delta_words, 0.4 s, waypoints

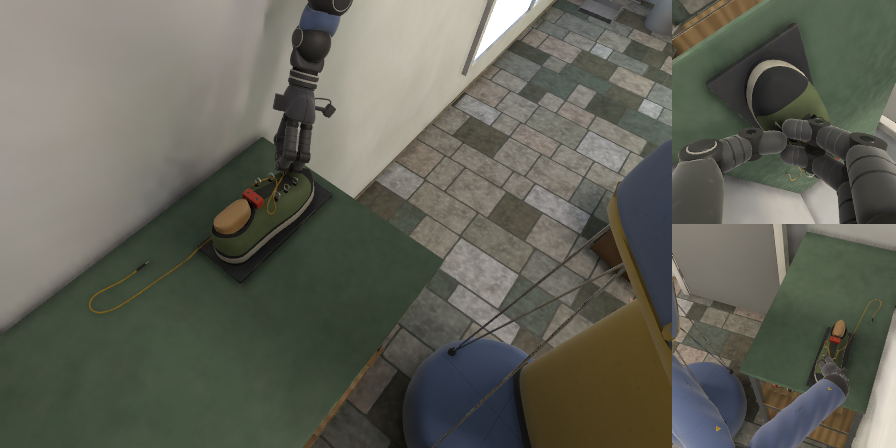R -78 706 594, -21 80 -56, 35 -48 -81, 0, tips 0 -9 158, 15 7 160, -15 7 159. Base. Camera 792, 4 84 54, 100 -5 0

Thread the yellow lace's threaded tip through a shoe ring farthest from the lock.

R up 1 away 4 tipaway 7 ccw 1 tipright 2t500501499i500498499m500498499 B500500500
